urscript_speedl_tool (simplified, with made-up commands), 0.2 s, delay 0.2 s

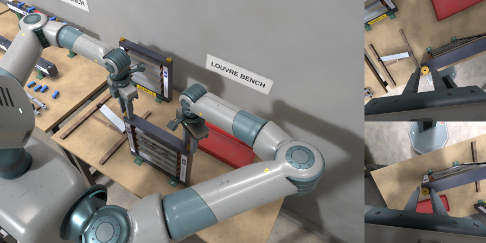R 57 838 542, 1 100 0, -53 1 85, 35. L -195 837 700, 0 100 0, 69 0 -73, 34. Base. Camera 1902, 3 79 62, 100 -3 0

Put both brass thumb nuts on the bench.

right: speedl(in_tool([0.001, -0.001, 0.003, -0.01, -0.01, 1.04]), a=5)
right: rq_move(186)
left: speedl(in_tool([0.001, -0.002, 0.004, 0.00, -0.01, 1.05]), a=5)
left: rq_move(187)
set_base([0.000, 0.000, 0.00])
